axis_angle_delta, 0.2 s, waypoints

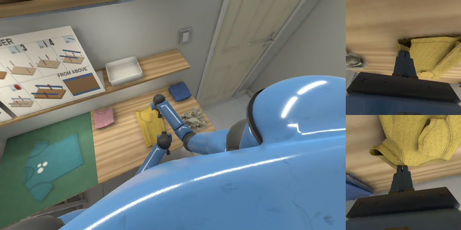R 608 -110 79, 40 7 -91, 0 100 8, 2. L 375 -90 40, 46 -15 -88, 32 95 0, 2. Base. Camera 91 -27 856, 45 -20 -87, -41 -91 0

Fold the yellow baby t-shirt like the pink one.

right position: 0.0 2.4 0.9; rotation: 1.00 -0.09 0.00 1.6; gripper: 0.4
left position: 0.1 0.9 0.3; rotation: -0.42 -0.91 0.00 0.5; gripper: 0.0
base: 0.0 0.0 0.0
